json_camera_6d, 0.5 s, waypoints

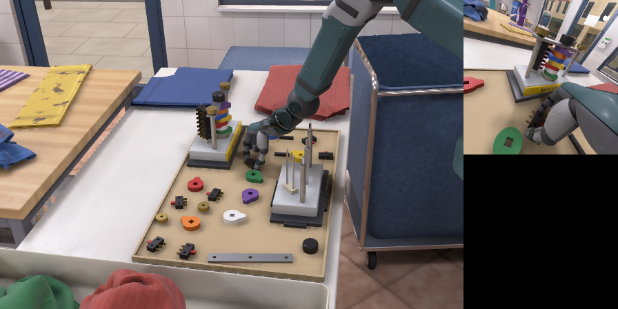R 52 16 1486, -23 90 37, -46 -43 77, 22, tips 15 20 124, 15 70 126, 6 44 69. Base. Camera 805, -5 -86 -52
{"arm": {"position": [0.052, 0.016, 1.486], "rotation": [-0.855, -0.005, -0.519, -0.465, -0.435, 0.771], "gripper": 0.022, "thumb": [0.015, 0.020, 0.124], "index": [0.015, 0.070, 0.126], "middle": [0.006, 0.044, 0.069]}, "base": [0.000, 0.000, 0.000]}

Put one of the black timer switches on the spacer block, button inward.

{"arm": {"position": [0.052, 0.017, 1.487], "rotation": [-0.854, -0.001, -0.521, -0.469, -0.434, 0.769], "gripper": 0.035, "thumb": [0.015, 0.012, 0.124], "index": [0.015, 0.081, 0.125], "middle": [0.006, 0.044, 0.073]}, "base": [0.000, 0.000, 0.000]}
